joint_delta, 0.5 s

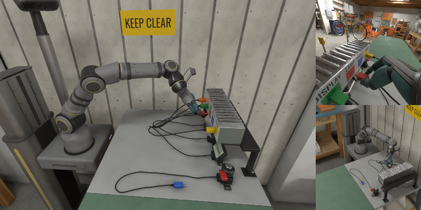R joints 14 32 39 69 111 -74 -46, 639 -17 168, 61 1 -80, 0 -100 -1, 5, tips 13 27 104, 13 52 106, 6 37 53. Torso joints 454. Base. Camera 527 -606 536, -8 86 -50, 100 8 -2

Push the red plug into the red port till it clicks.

R473534492446485479488495t501515495i503485495m500500500
